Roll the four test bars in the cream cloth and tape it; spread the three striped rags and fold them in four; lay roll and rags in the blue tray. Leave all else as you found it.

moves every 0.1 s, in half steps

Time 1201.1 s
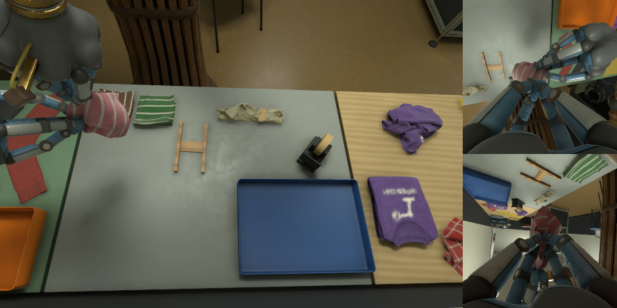C568 R426621313580546538494443582003t500492682i513503681m501514680r490500682e317609373 L436598317471596500433479429000t500507682i511500680m499487680r491498682e551520361

R501498503 L500498504
hold
hold
hold
Lt500475484i465500474m501534475r537502472
Lt500490491i487500489m501514488r516502486
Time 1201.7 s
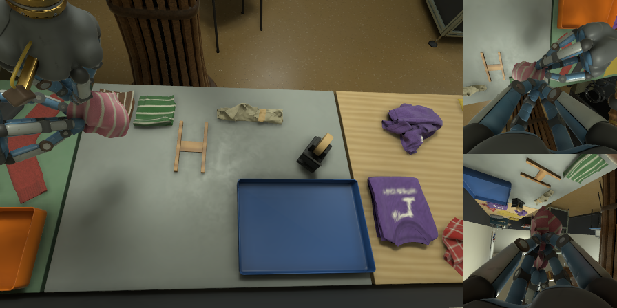C568 R426621313580546538494443582003t500492682i513503681m501514680r490500682e317609373 L436598317471596500433479429000t500507682i511500680m499487680r491498682e551520361

Lt500515497i512500497m501489497r486502498
Lt500524498i522499501m501481499r481502496
Li525499501m501476502r477501500
Lt500515499i517500501m501484502r482500500
Li506500499m500493501r490500501
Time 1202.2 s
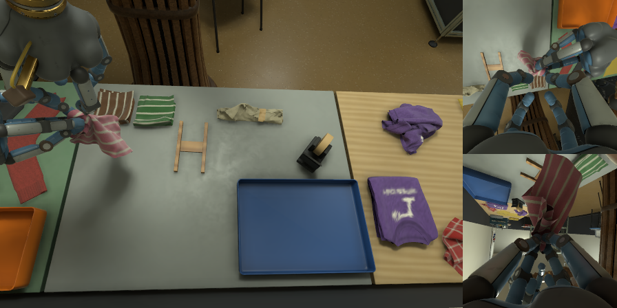C568 R426621313580546538494443582003t500492682i513503681m501514680r490500682e317609373 L436598317471596500433479429046t500532680i534500679m500466678r469500679e551520361

Lt500503499i501500500
hold
hold
Lm500501500
hold
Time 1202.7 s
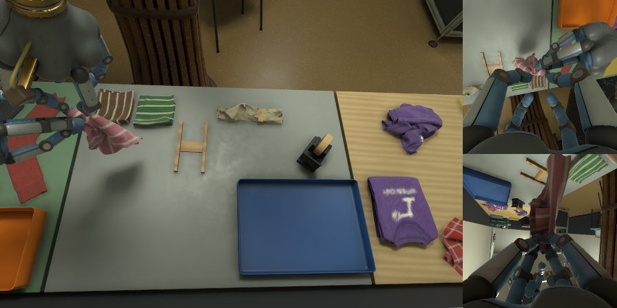C568 R426621313580546538494443582003t500492682i513503681m501514680r490500682e317609373 L436598317471596500433479429050t500534679i535500679m500465678r466500679e551520361

hold
hold
L501496503
L503494503
L503490503
